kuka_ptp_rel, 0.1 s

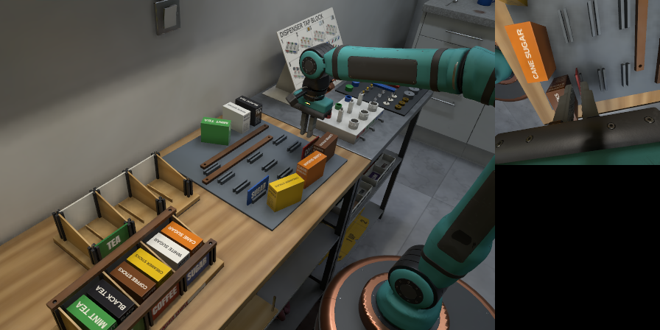R joints 5 -13 119 0 74 85, 512 -36 119, 0 1 -100, 100 1 0, 12. Camera 21 881 780, 48 -62 -62, -77 -64 5

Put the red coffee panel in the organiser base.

PTP_REL {A1 0.03, A2 -0.03, A3 0.12, A4 0.00, A5 -0.08, A6 -0.03}
